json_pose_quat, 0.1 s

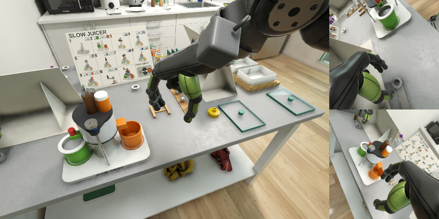R 343 -15 1127, 0 0 -100, 57 82 0, 51, tips 15 14 124, 24 79 125, 7 80 125, -10 40 66, -22 39 60. L 418 580 920, -9 9 -99, -42 90 12, 51, tips 15 -14 125, 24 -80 125, 7 -80 125, -10 -40 66, -21 -40 59. Base. Head 0 41. Camera 106 2 1337, 75 0 -66, 0 -100 0
{"right": {"position": [0.343, -0.015, 1.127], "rotation": [0.001, 0.301, 0.954, 0.002], "gripper": 0.051, "thumb": [0.015, 0.014, 0.124], "index": [0.024, 0.079, 0.125], "middle": [0.007, 0.080, 0.125], "ring": [-0.010, 0.040, 0.066], "little": [-0.022, 0.039, 0.060]}, "left": {"position": [0.418, 0.580, 0.920], "rotation": [0.032, 0.216, -0.974, -0.055], "gripper": 0.051, "thumb": [0.015, -0.014, 0.125], "index": [0.024, -0.080, 0.125], "middle": [0.007, -0.080, 0.125], "ring": [-0.010, -0.040, 0.066], "little": [-0.021, -0.040, 0.059]}, "base": [0.000, 0.000, 0.000], "head": [0.000, 0.722]}

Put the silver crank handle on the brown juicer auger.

{"right": {"rotation": [-0.001, 0.302, 0.953, 0.000], "gripper": 0.050, "index": [0.023, 0.080, 0.125], "little": [-0.021, 0.040, 0.059]}, "left": {"position": [0.418, 0.581, 0.916], "gripper": 0.050}, "head": [-0.002, 0.723]}
